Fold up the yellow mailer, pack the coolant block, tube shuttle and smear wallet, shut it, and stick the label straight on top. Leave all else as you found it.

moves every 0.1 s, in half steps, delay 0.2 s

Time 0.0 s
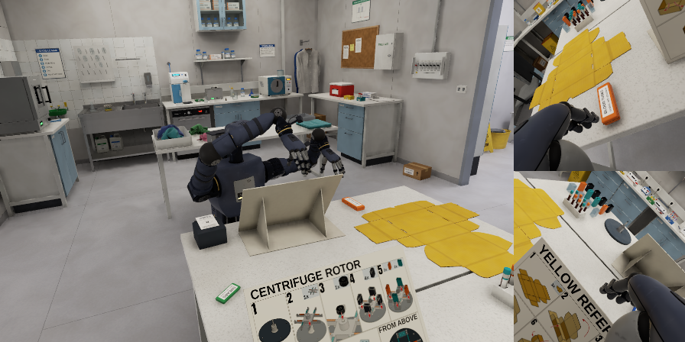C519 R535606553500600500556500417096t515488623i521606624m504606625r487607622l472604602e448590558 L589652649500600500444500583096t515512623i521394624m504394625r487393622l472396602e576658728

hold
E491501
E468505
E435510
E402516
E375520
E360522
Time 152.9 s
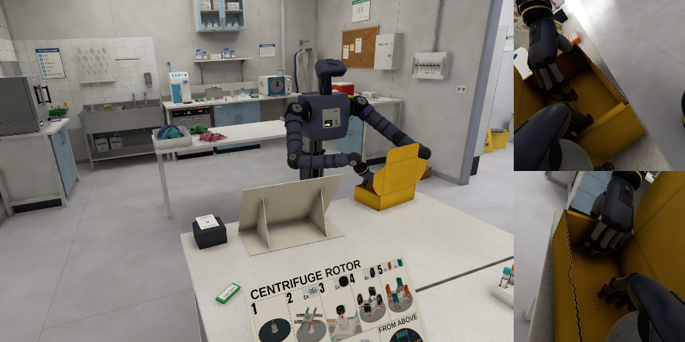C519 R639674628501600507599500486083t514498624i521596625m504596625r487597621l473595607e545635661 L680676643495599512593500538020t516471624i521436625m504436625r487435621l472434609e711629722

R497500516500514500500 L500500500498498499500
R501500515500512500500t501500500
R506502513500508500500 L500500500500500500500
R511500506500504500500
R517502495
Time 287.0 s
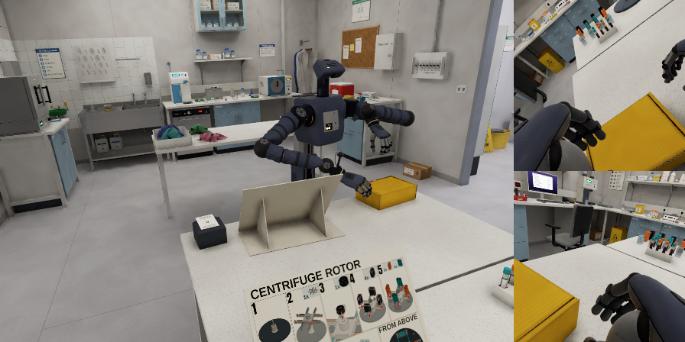C519 R619657598553583519565475428028t515525624i521568626m504568626r487569622l473571609e501605624 L648622644500600500456500590039t515480624i521426625m504426625r487426622l473424609e707593703

B493500489
R499500502 B486500477
R493498503 L494498501 B478501464
B471501452
B465502443
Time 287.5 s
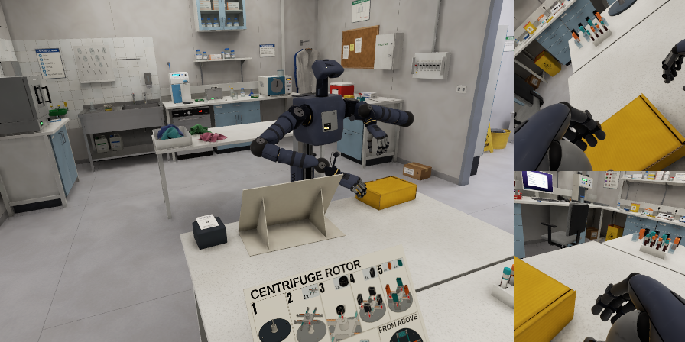C519 R611657600553583517562476425028t515525624i521568626m504568626r487569622l473571609e496605629 L643622644499600500460500592039t515480624i521426625m504426625r487426622l473424609e705593702

B460502435
R499498502 B456503429
B453503425
L499498504 B451504422
B451504421
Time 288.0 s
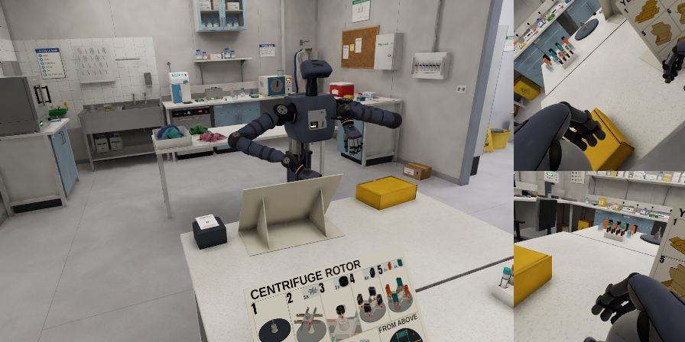C519 R563657619556583502540475412028t515525624i521568626m504568626r487569622l473571609e460605679 L606622653500600500486500599039t515480624i521426625m504426625r487426622l473424609e680593692

R500500502 B452504423
R502500500 B454503429
B458503435
B463502441
B468502449
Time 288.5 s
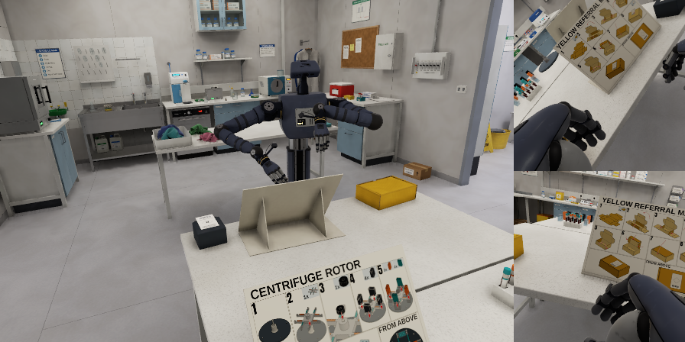C519 R524657649555583488517475405028t515525624i521568626m504568626r487569622l473571609e441605728 L574622671500600500511500599039t515480624i521426625m504426625r487426622l473424609e658593689

B474501460
R504502498 B482501471
L504502496 B490501484
R505502493 L505502493 B498501493
B507501498
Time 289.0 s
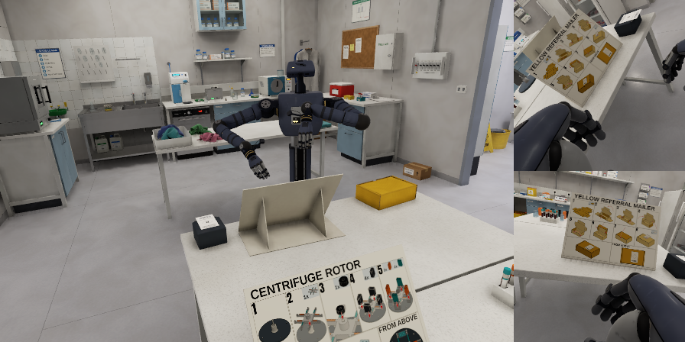C519 R505657672552583479501475403028t515525624i521568626m504568626r487569622l473571609e434605768 L557621686500600500527500596039t515480624i521426625m504426625r487426622l473424609e640593691

B518501497
B529500494
B538500490
B546500489
B554500489
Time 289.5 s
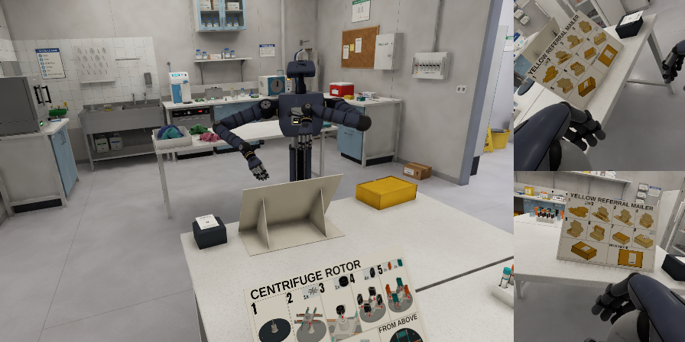C519 R504657663552583479501475403028t515525624i521568626m504568626r487569622l473571609e433605762 L556621677500600500527500596039t515480624i521426625m504426625r487426622l473424609e640593684

B560499489
B565499489
B568499489
B569499489
R500500500 B568499489
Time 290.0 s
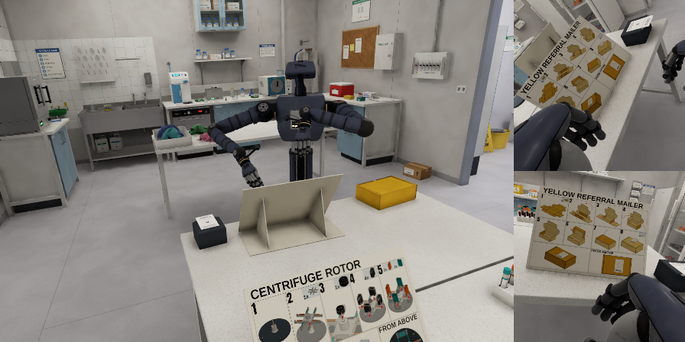C519 R494657631551583477497475403028t515525624i521568626m504568626r487569622l473571609e427605731 L547622643500600500531500595039t515480624i521426625m504426625r487426622l473424609e631593645

B567499491
B564499491
B558499492
B551499494
B543500495
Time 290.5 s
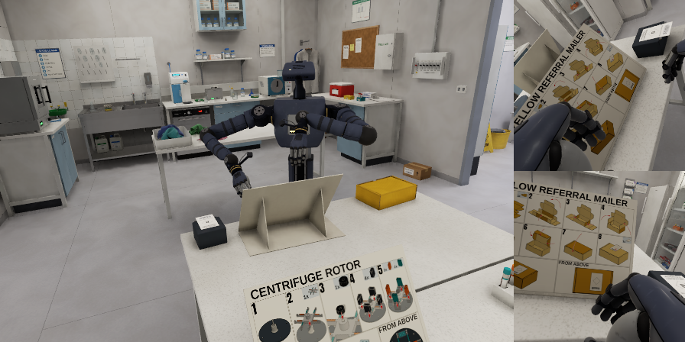C519 R484657599550583476494475403028t515525624i521568626m504568626r487569622l473571609e421605702 L537622609500600500534500594039t515480624i521426625m504426625r487426622l473424609e621593609

B535500496
B525500497
B514500498
hold
hold
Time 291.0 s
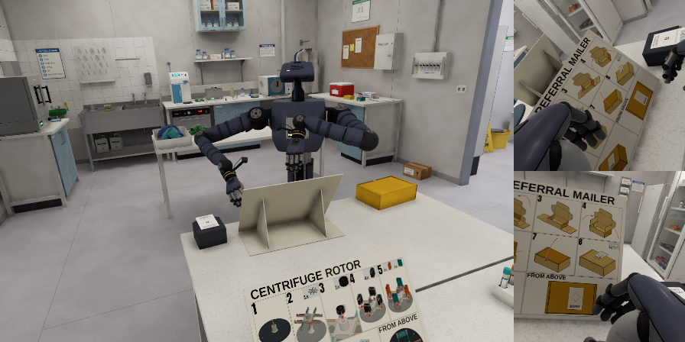C519 R479657584550583475492476403028t515525624i521568626m504568626r487569622l473571609e417605688 L532622593500600500536500593039t515480624i521426625m504426625r487426622l473424609e616593592

hold
hold
hold
hold
hold
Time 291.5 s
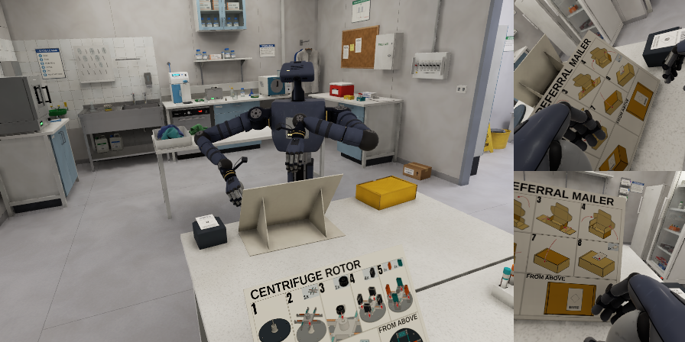C519 R479657585550583475492475403028t515525624i521568626m504568626r487569622l473571609e417605688 L532622594500600500536500593039t515480624i521426625m504426625r487426622l473424609e616593592

hold
hold
R499500496
R496498491498500502500
R491496486497498507500e503510495
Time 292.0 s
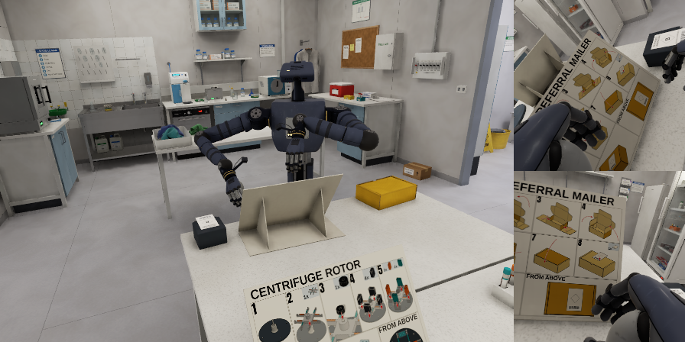C519 R479657584550583475492475403028t515525624i521568626m504568626r487569622l473571609e417605688 L532622594500600500536500593039t515480624i521426625m504426625r487426622l473424609e616593592

R488494480496498509500e505516495
R484494475494498511500e507518492
R479494470492496512500e508520490
R476492466493496514500e510524490
R474492465493494514500e514530489
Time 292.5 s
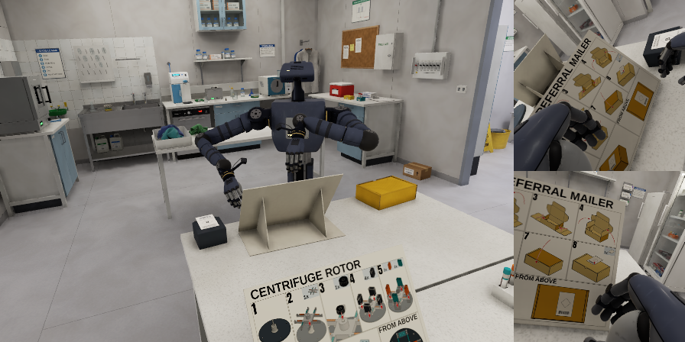C519 R476656579544585472496471404028t515525624i521568626m504568626r487569622l473571609e418608686 L532622594500600500536500593039t515480624i521426625m504426625r487426622l473424609e616593592

R470490464493494516500e516534488
R466490466493494514500e518536488
R465490469493492514500e518536490
R461492472490490512500e521538491
R460494476490490510500e523542493
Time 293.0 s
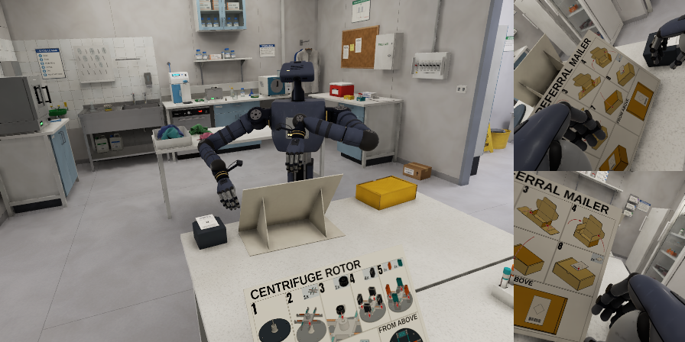C519 R467653570535588469505465406028t515525624i521568626m504568626r487569622l473571609e422616683 L532622594500600500536500593039t515480624i521426625m504426625r487426622l473424609e616593592

R457496481488488509500e526542496
R456496487487488507500e526542498
R453500492485488505500e529542500
R453502498482488504500e529542502
R453504502480490504500e530540506
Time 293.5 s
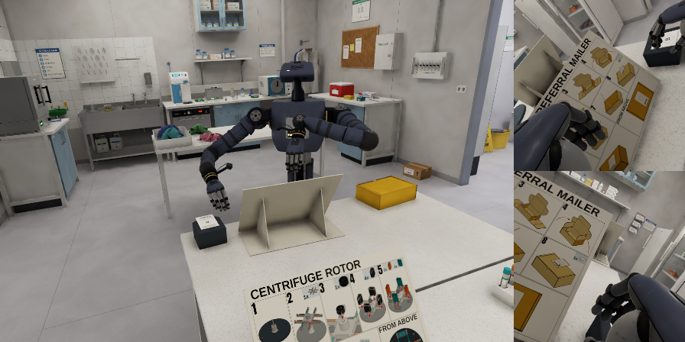C519 R456652564531588463518457412028t515525624i521568626m504568626r487569622l473571609e428626681 L532622594500600500536500593039t515480624i521426625m504426625r487426622l473424609e616593592

R453506508478492503500e530538508
R453508512476494501500e528536508
R452510514476496501500e528532508
R454512516476498503500e526530509
R457510519476500503500
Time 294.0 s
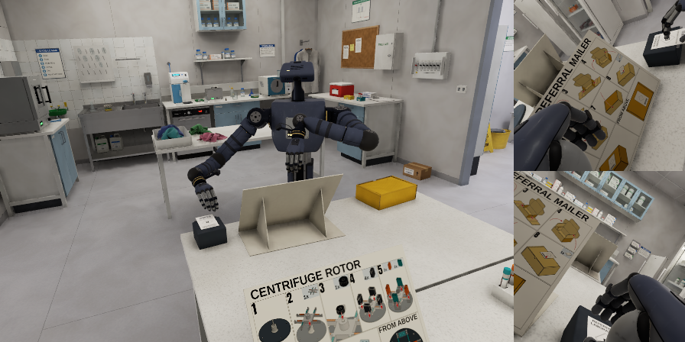C519 R442654566533578447525439425028t515525624i521568626m504568626r487569622l473571609e438639683 L532622594500600500536500593039t515480624i521426625m504426625r487426622l473424609e616593592

R461512521478502503500
R465510520482504502500
R469510517484504501500
R476508513486504501500
R482506510490504502500
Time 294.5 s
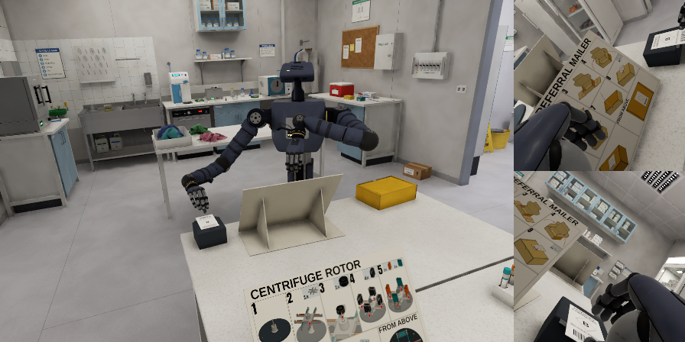C519 R432656570531568434525427436028t515525624i521568626m504568626r487569622l473571609e442644686 L532622594500600500536500593039t515480624i521426625m504426625r487426622l473424609e616593592

R491504506496502501500
R497502503
hold
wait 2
R504508491498502500500
R508516482
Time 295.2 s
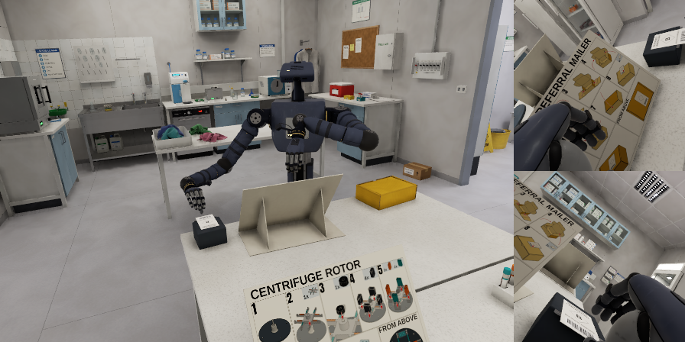C519 R429657572529565429524424440028t515525624i521568626m504568626r487569622l473571609e445646686 L532622594500600500536500593039t515480624i521426625m504426625r487426622l473424609e616593592

R510518479
R508516480
R508516482
R509516484
R505512487
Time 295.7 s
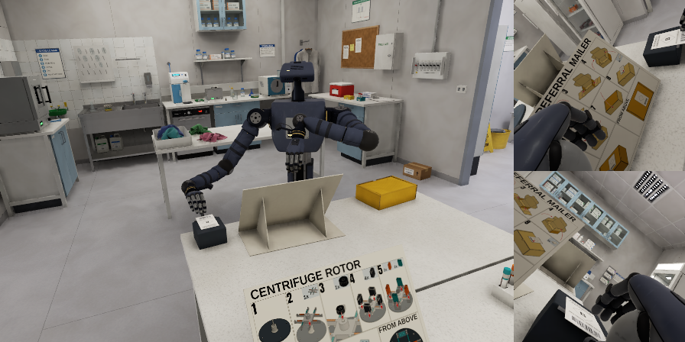C519 R430660568529564429524423441028t515525624i521568626m504568626r487569622l473571609e447647683 L532622594500600500536500593039t515480624i521426625m504426625r487426622l473424609e616593592

R502508491
R501502496
hold
Rt500501500i500499500m500499500r500499500l500499500
hold
